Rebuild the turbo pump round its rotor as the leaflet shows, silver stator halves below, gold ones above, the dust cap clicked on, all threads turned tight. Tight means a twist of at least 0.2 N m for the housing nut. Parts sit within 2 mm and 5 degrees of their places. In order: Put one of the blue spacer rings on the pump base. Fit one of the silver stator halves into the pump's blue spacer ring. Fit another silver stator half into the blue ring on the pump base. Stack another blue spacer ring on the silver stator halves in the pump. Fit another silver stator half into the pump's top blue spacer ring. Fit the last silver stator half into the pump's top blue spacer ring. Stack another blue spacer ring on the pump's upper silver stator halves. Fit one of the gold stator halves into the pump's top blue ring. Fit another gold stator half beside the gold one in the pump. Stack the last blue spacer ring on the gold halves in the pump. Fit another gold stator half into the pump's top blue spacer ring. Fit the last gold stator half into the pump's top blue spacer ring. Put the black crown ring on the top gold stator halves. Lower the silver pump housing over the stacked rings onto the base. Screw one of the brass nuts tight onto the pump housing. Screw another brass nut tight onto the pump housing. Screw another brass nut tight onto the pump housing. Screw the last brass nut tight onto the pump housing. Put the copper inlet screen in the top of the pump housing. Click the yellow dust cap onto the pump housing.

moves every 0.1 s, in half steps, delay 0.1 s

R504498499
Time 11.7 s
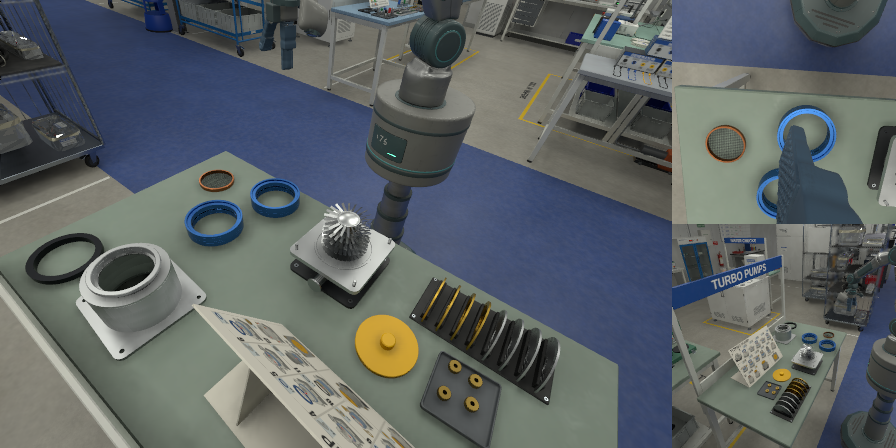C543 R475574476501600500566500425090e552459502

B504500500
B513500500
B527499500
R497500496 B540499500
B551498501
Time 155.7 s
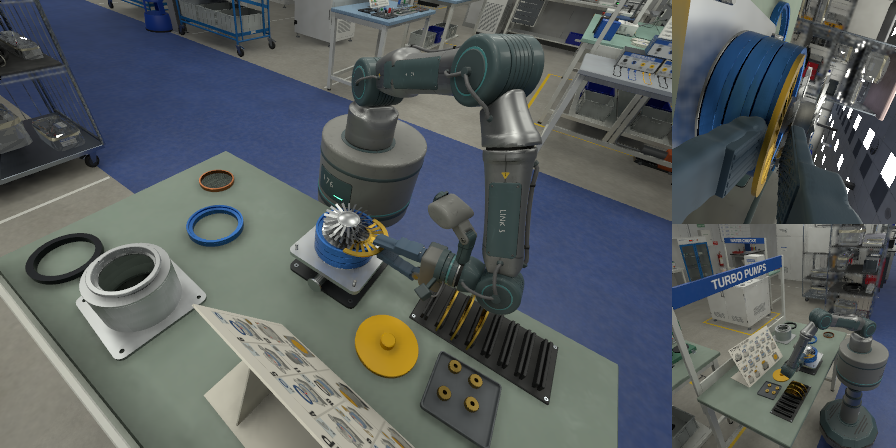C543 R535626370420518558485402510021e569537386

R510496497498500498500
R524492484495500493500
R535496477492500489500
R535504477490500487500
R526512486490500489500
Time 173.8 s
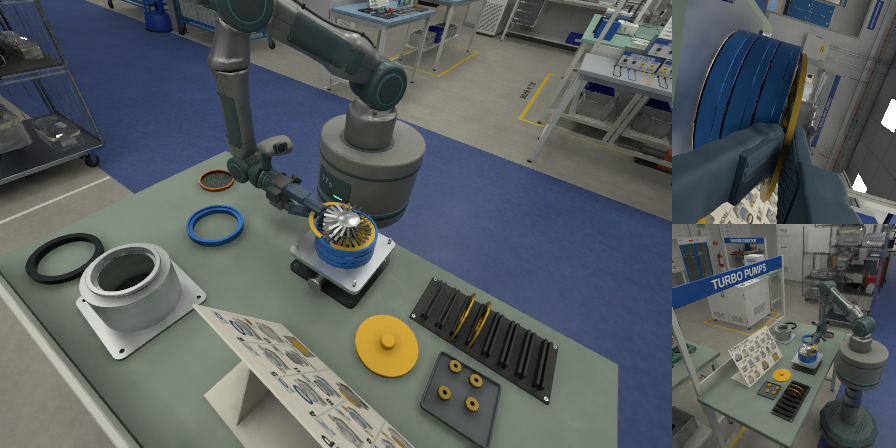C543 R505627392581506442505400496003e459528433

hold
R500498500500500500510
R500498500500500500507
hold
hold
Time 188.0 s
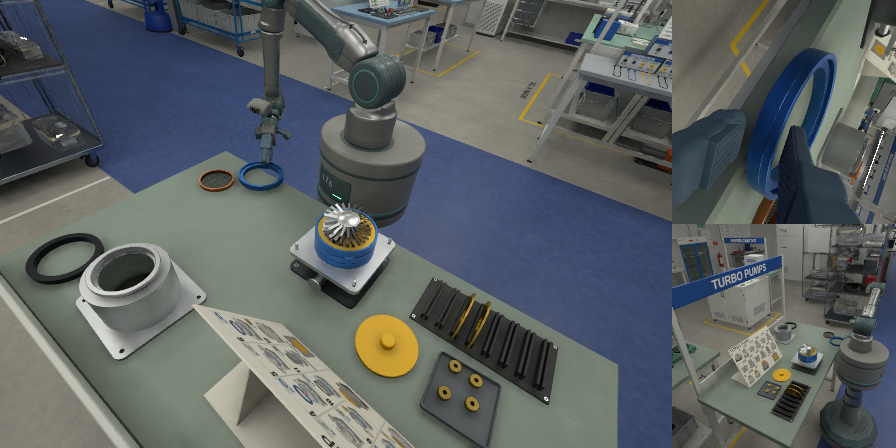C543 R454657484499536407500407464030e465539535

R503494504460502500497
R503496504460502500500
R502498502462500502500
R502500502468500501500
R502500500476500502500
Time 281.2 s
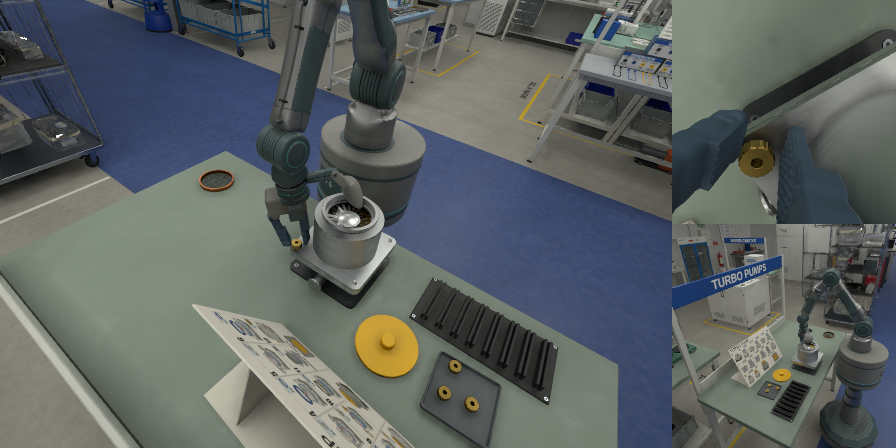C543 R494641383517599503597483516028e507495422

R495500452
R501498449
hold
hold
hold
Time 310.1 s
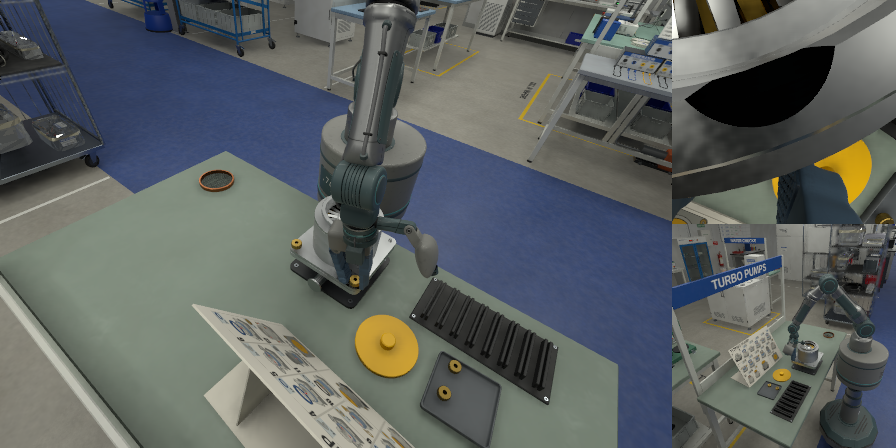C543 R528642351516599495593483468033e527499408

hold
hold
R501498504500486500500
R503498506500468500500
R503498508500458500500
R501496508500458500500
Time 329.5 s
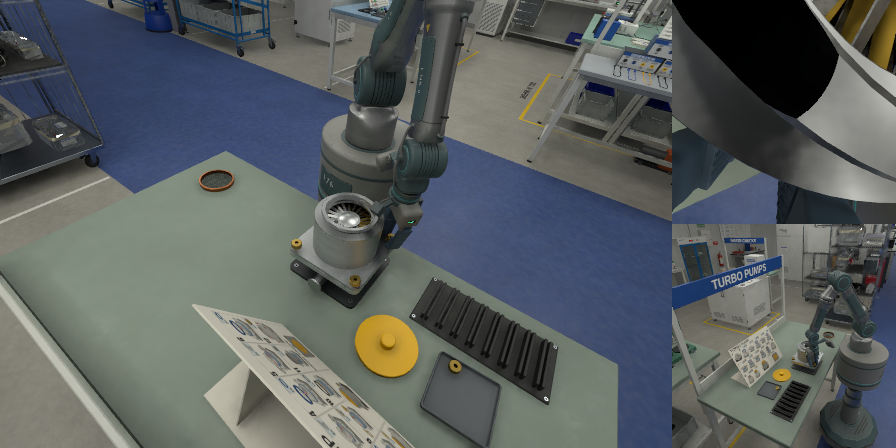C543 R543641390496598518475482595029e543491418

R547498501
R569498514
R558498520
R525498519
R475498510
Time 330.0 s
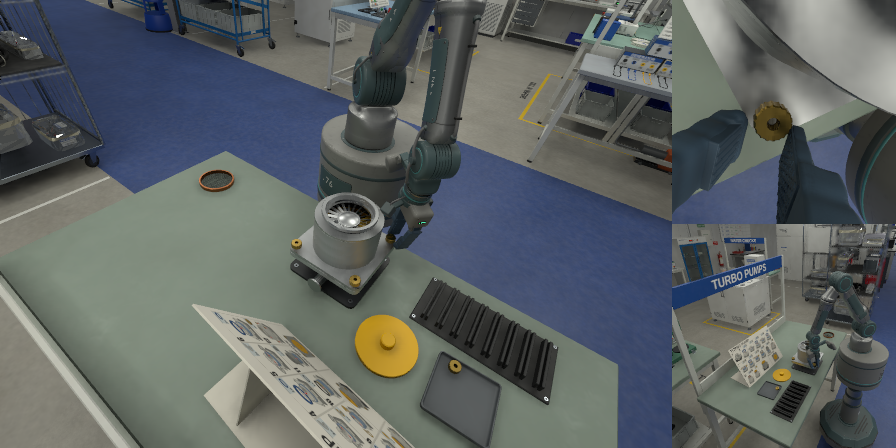C543 R553641391495598518475482595028e549491419

R439496497
R433498486
R455498484
R505498493
R546498499
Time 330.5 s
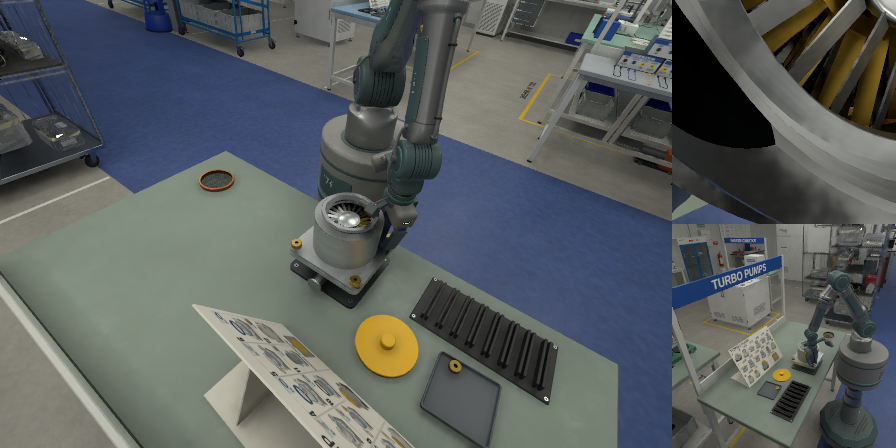C543 R543641389496598518475482595028e544491418

R545498503
hold
hold
hold
R495498497497486496500
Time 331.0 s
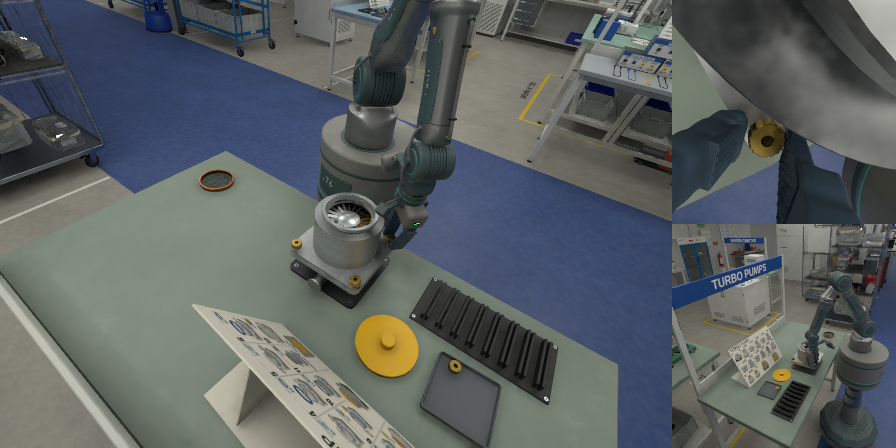C543 R549641390495598519475481595028e547492418

R486498500498472498472
R486498500498476498500
hold
hold
R499496504500502502500
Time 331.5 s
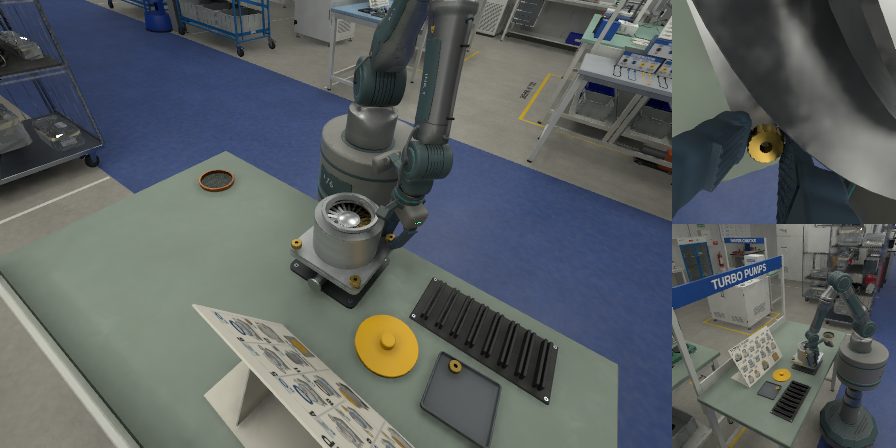C543 R548641390494598517462482591025e546491418

R500496502500516502500
R504496499500532500500
R506498497500542500500
R507498495500544500500
R509498493500544500500
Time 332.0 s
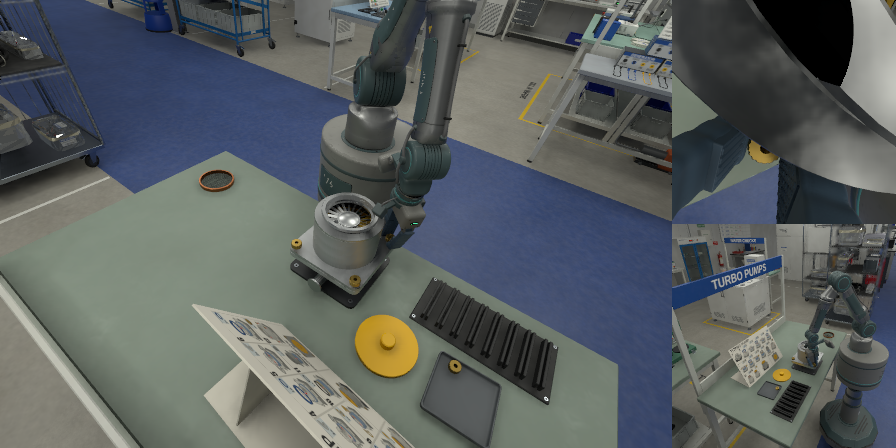C543 R548641390497598518482482597025e545492418

R509498493498544500500
R509498491498544500500
R507498491498544500500
R505500491498544500500
R505500491498540500500
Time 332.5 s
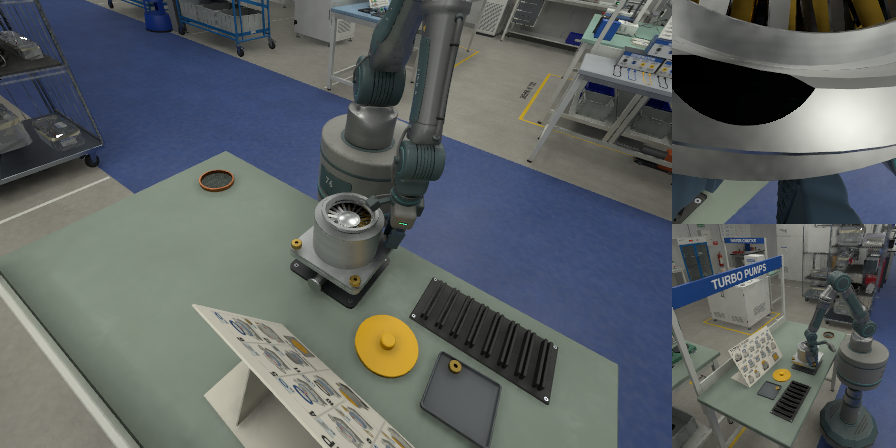C543 R549641390503598519518481597024e544492418

R503500491498528500500
hold
hold
R501500490498504500510
R501500490498504500508
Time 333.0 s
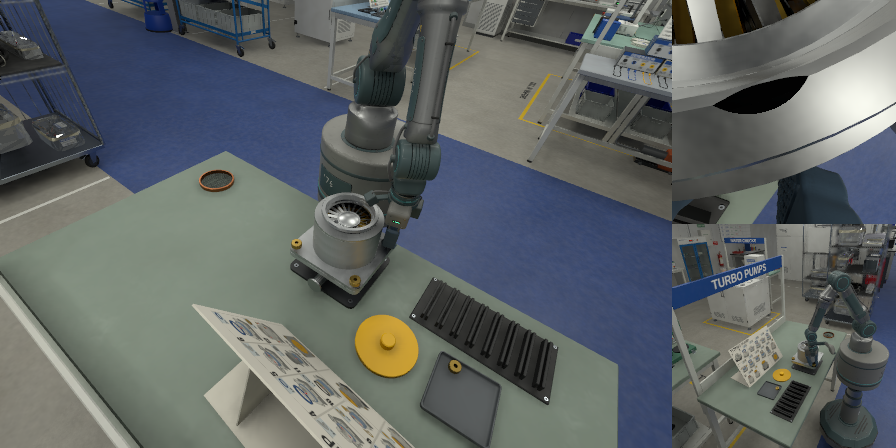C543 R550641390506598518532481593024e543492418

hold
hold
R501498492
R500486498
R503466504
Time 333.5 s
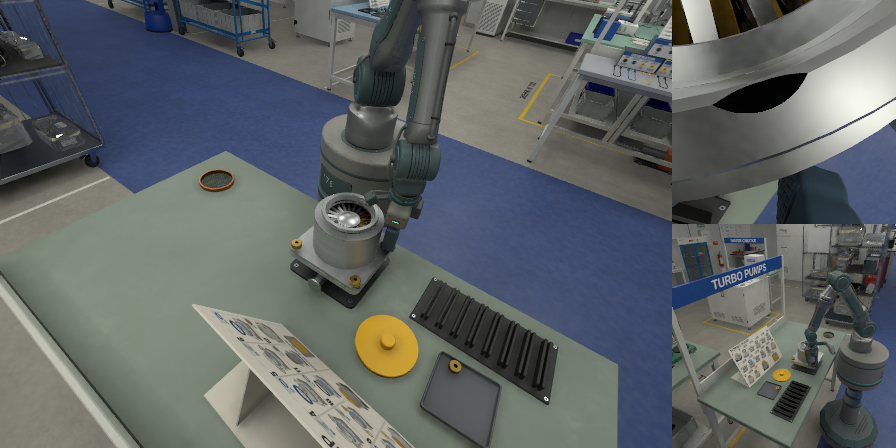C543 R550641390506598519533481592033e543491418

R507434507
R509410509
R509396507
R507396505
R505414503
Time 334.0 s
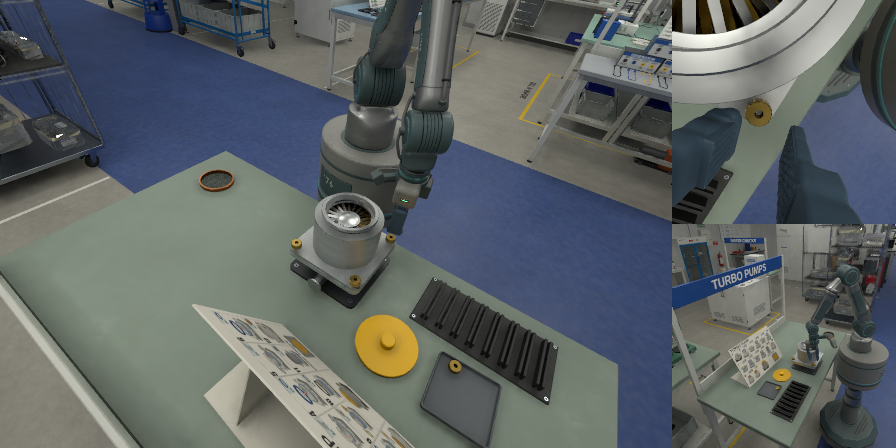C543 R551625390506598517533482593033e543483433

R500438502
R500468502
R500486502
hold
hold
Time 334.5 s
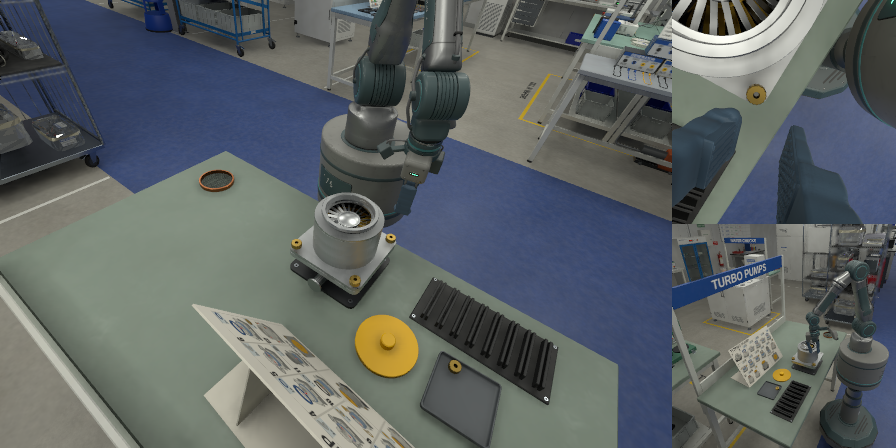C543 R552611390506598517533482592033e542479444

hold
hold
B500503500
B498512500
B496525500
B493539500
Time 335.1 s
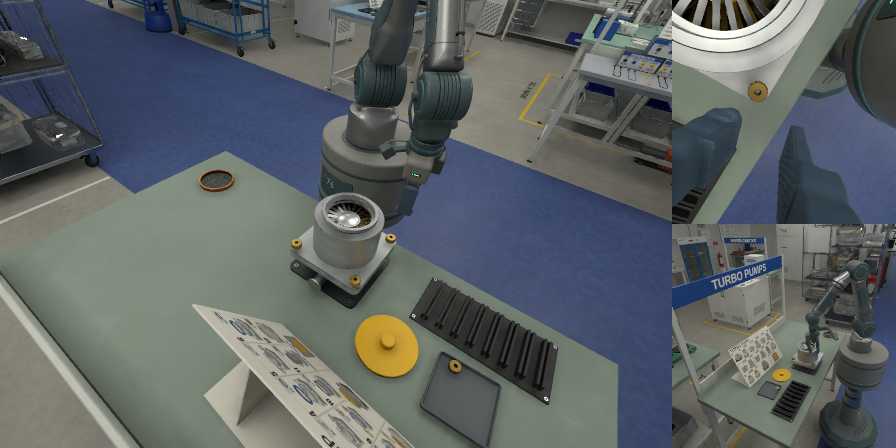C543 R555611388506598517533482593033e546479441

B491550501
B490558501
B489563501
B488565500
B488564500
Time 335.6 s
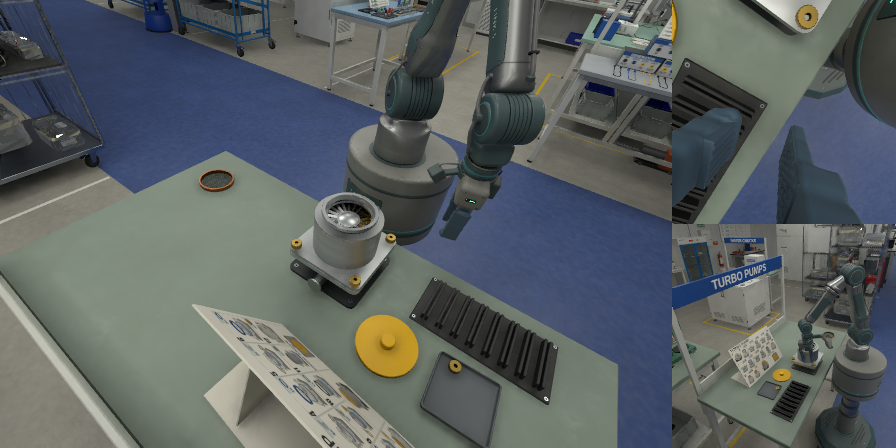C543 R576611371506598517533482593033e563479427

B490560500
B491553501
B493543501
B495530500
B497516500
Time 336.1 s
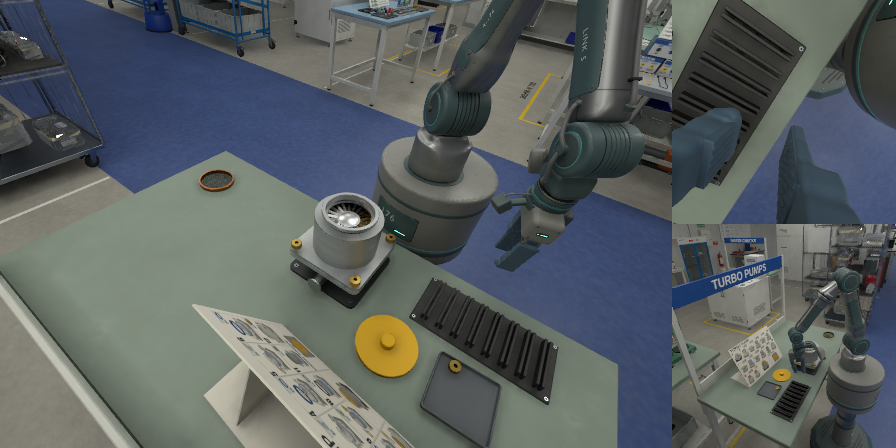C543 R599611353506598518533482593033e588478407

hold
hold
hold
hold
hold
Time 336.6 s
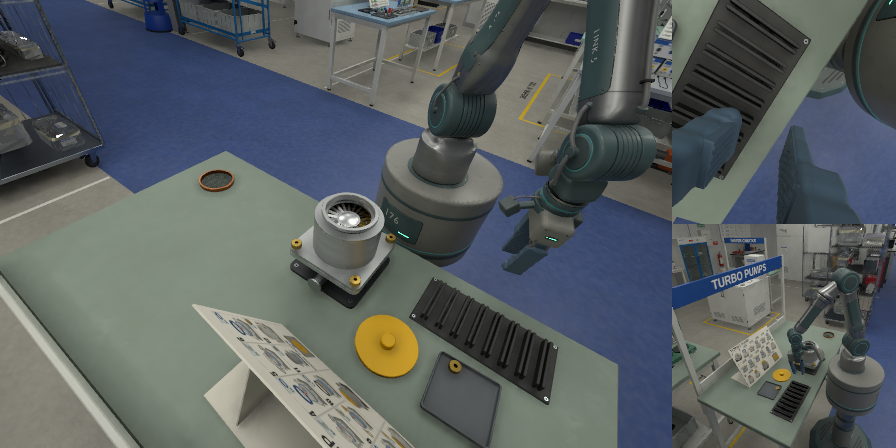C543 R599611352506598517533482593033e589479406

hold
hold
R495504497500492500500
R490512487498482500500
R485522478498472500500
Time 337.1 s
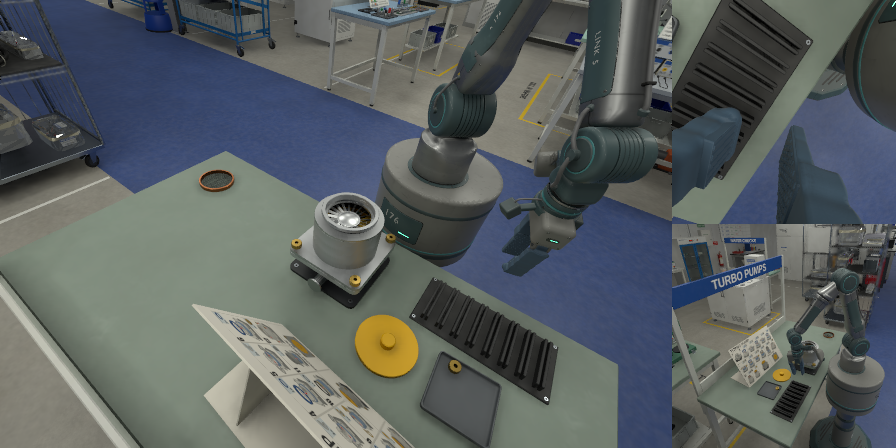C543 R599613351505598517528482594033e589479404

R480528473498466500500
R477532469498462500500
R477534467498460500500
R477534467498460500500
R477536465498460500500
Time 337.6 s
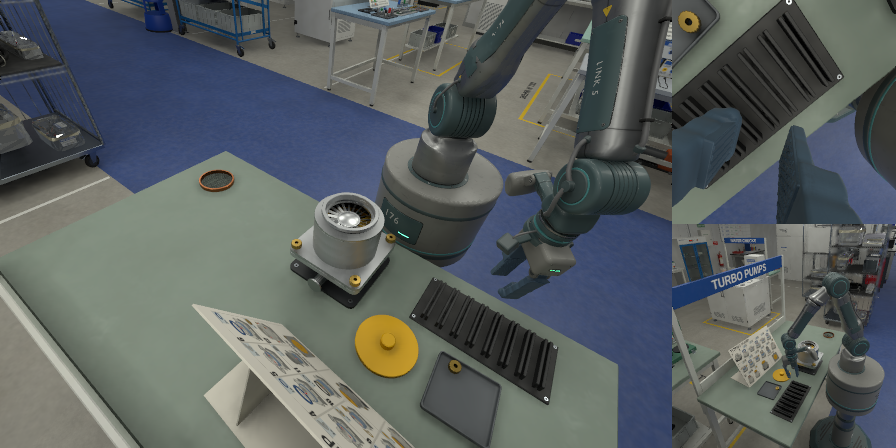C543 R594620343500598518498483598033e589483395

R474538463498460500500
R474538461498460500500
R472538460496462499500
R472538462498462498500
R472538462498462500500
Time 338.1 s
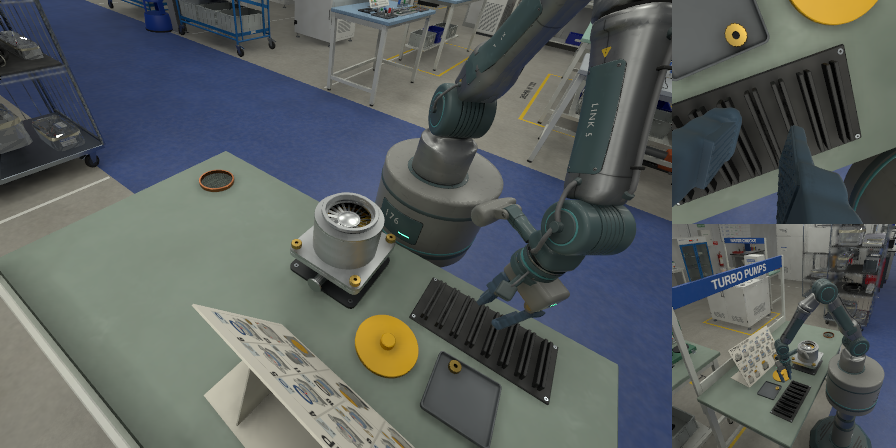C543 R586632332496599516461484591033e588492379

R476538461498460500500
R476536463496460501500
R477534465496460501500
R475534467498462500500
R477532467498462500500
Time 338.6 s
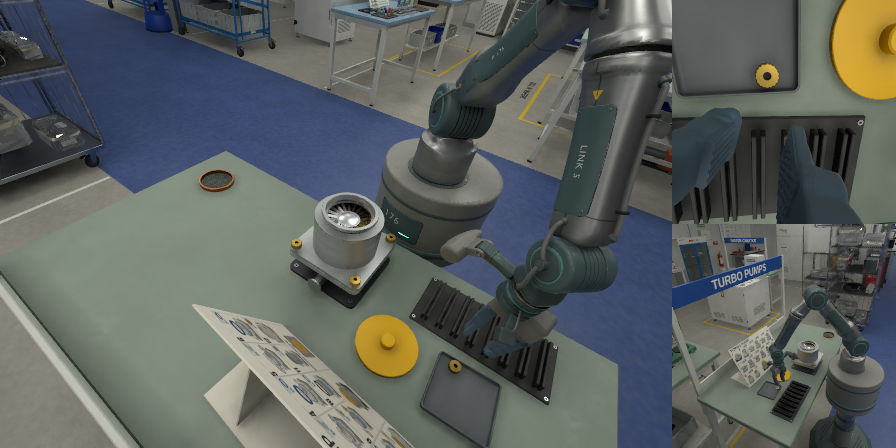C543 R580642322491599512432485571033e586500369

R479530469498462500500
R481528470498462500500
R484522476498468502500
R487516484498478502500
R493506493498488500500
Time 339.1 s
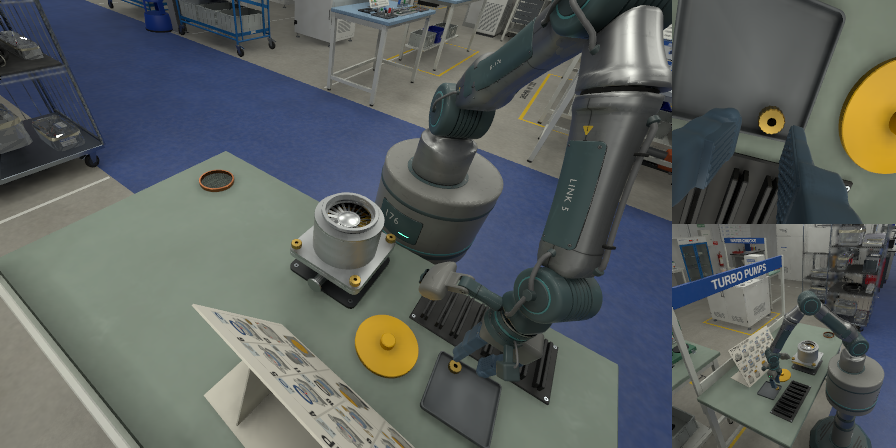C543 R575649315488599509414485548033e585506363

hold
R500496502498500500500
hold
hold
R497512507
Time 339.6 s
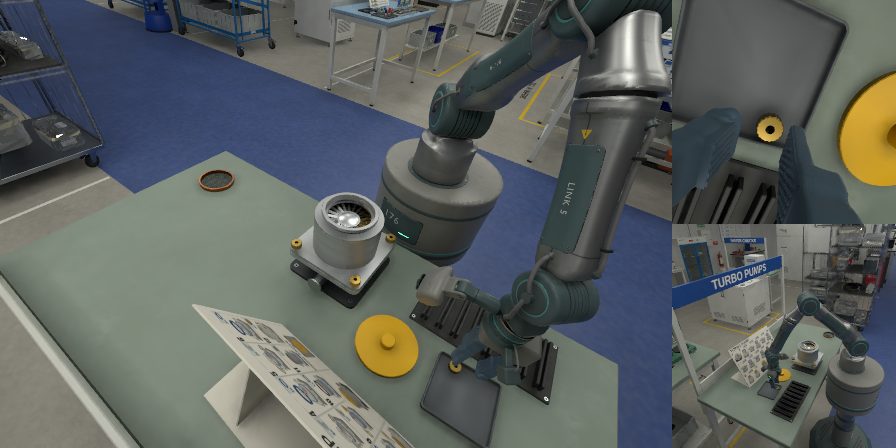C543 R575649315488599508413485547033e584506363

R493530509
R492542511
R491544509
R495536509
R499528506
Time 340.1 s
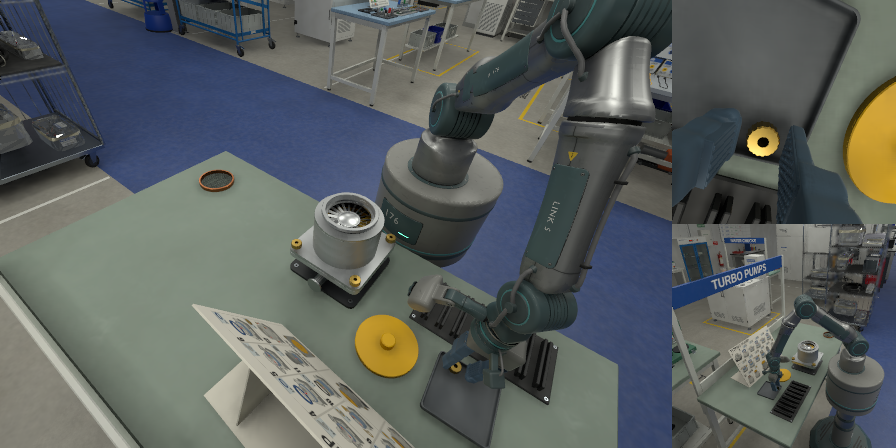C543 R573658316488599508413485547033e583510359

R500514502
R502504500
hold
hold
R501496504500500500467
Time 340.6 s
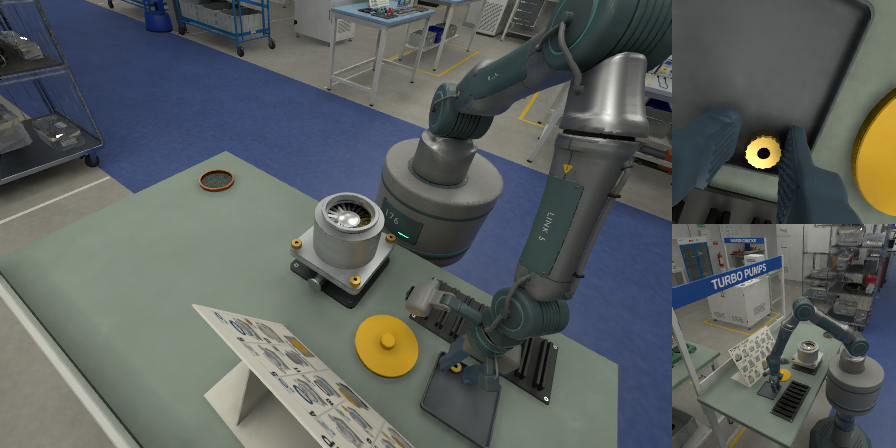C543 R573661316488599508413485547033e583513357

hold
R500498502
hold
hold
hold
R504476501
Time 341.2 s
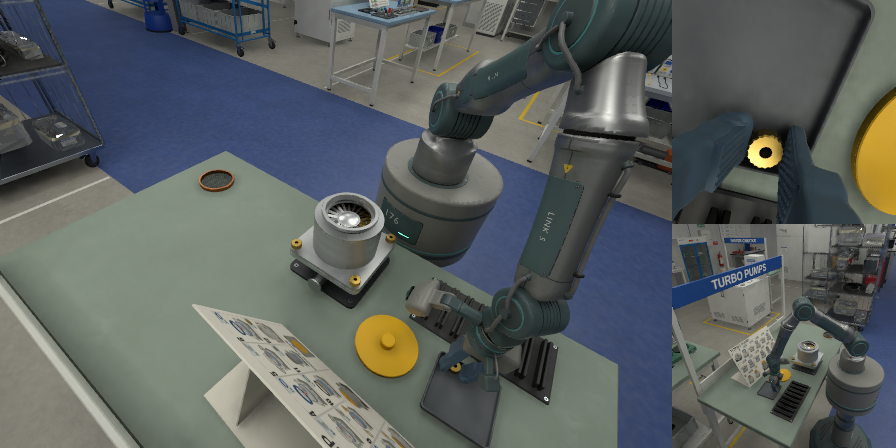C543 R573661316488599508413485547025e583513357

R508450499498502500500
R504418501496506501500
R493400507496514501500
R472394518492524499500
R455400527488532498500
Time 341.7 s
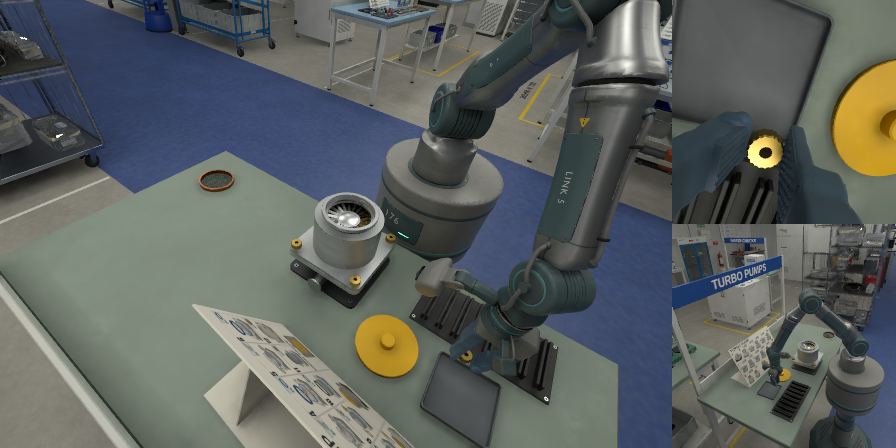C543 R572642317488599505418487556025e583500369

R446404532486534498500
R446406532486534500500
R448412534486534500500
R449418538484536500500
R448424546486536500500
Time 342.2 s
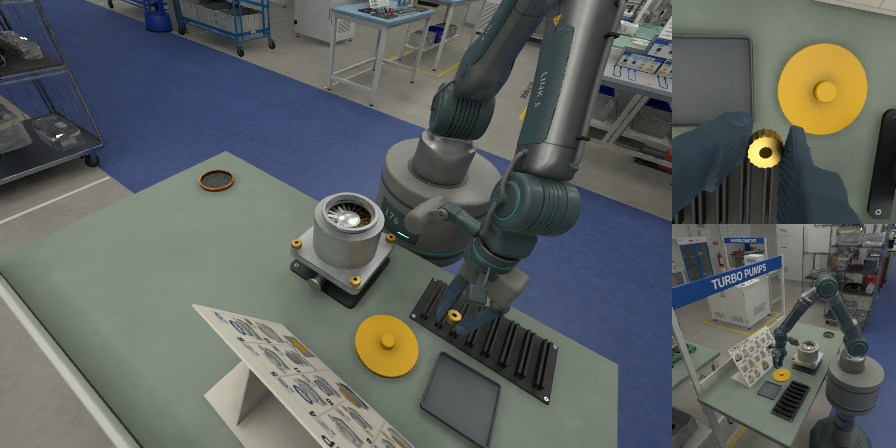C543 R559619325489599494439498579025e578485392

R448432556488536500500
R448446569492538499500
R449458580496538499500
R453472590498538498500
R454482598500538498500
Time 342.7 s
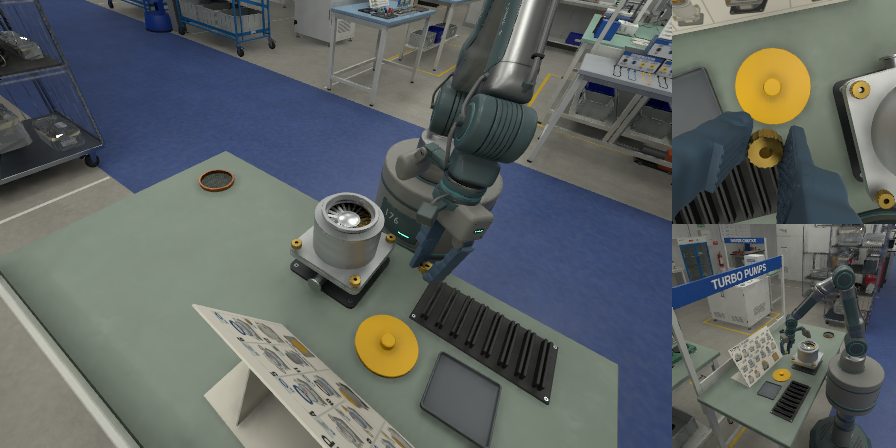C543 R546607342488599490468506595025e577477413

R456488598502540498500
R457490593501540496500
R461492589500538498500
R462492587500538498500
R464490584500538500500
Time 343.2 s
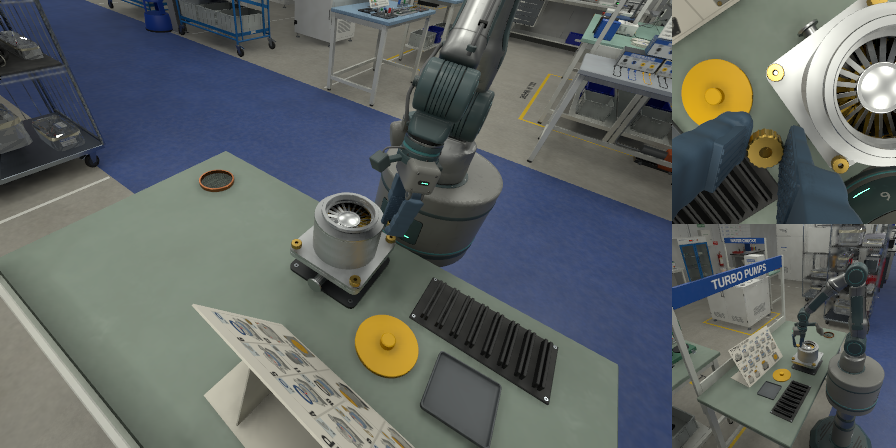C543 R535604366488599493502508600025e580474428

R466490582500540500500
R465492578498540500500
R467492576498538500500
R466492572498538500500
R468490571498538502500
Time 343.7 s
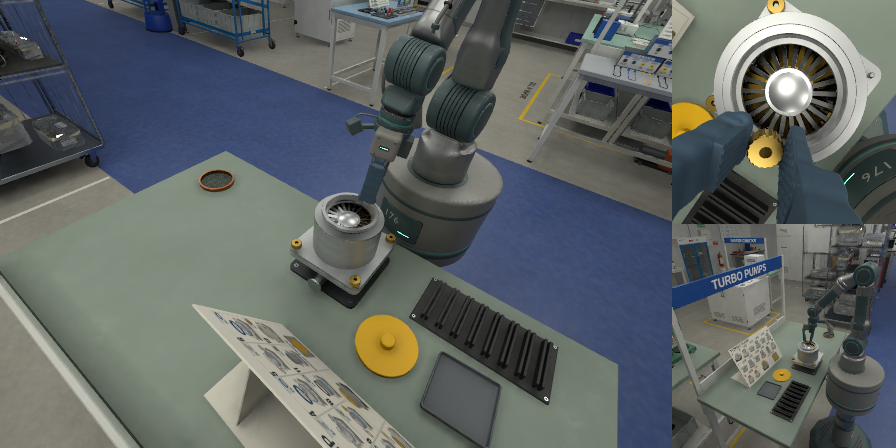C543 R527603385487599494536510593025e585474437

R468492570498540502500
R470494569498540500500
R472500567500538498500
R473506565502538498500
R479518560503538493500
